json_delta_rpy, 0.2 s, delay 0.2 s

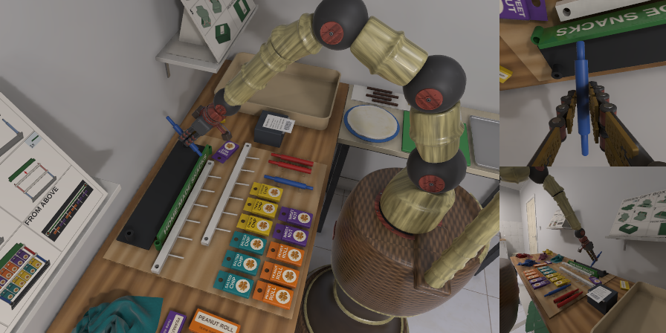R 759 -145 932, 59 -12 -80, 20 98 0, 19. Base. Camera 321 667 1832, 16 -63 -76, -96 -28 2

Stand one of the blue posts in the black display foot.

{"arm": {"position": {"x": 4.1, "y": -9.8, "z": -0.1}, "rotation": {"roll": -1.4, "pitch": -4.9, "yaw": -0.5}, "grip": 0.00}}
